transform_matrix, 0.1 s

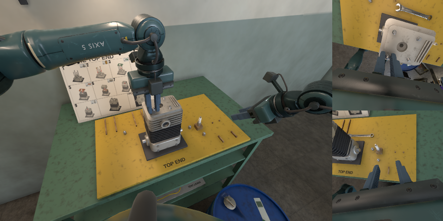R 450 -315 169, 58 33 -74, 50 -87 0, 40. L 449 -12 230, 0 0 -100, 27 -96 0, 14. Base. Head -7 41. Camera 113 -10 513, 75 -9 -66, -12 -99 0
right matrix: 0.644 0.498 0.581 0.450 0.373 -0.867 0.330 -0.315 0.668 0.004 -0.744 0.169; gripper: 0.040
left matrix: 0.962 0.272 -0.003 0.449 0.272 -0.962 0.002 -0.012 -0.003 -0.003 -1.000 0.230; gripper: 0.014
base: 0.000 0.000 0.000
head: -0.124 0.720

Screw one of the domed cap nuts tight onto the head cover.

left matrix: 0.984 -0.176 -0.002 0.449 -0.176 -0.984 0.003 -0.012 -0.002 -0.003 -1.000 0.230; gripper: 0.007
